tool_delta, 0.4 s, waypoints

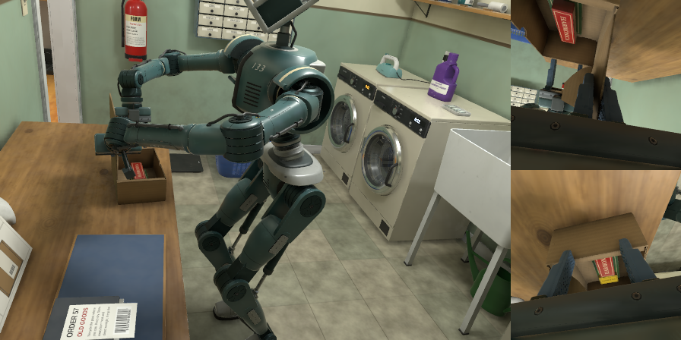R -323 578 1220, 13 94 -32, 93 0 37, 60. L -318 516 1025, -28 61 74, -94 0 -35, 8. Base. Camera 1463, 6 45 89, 99 -14 0

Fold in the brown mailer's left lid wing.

R503500509499502500501 L501503499499500500512 B500500500
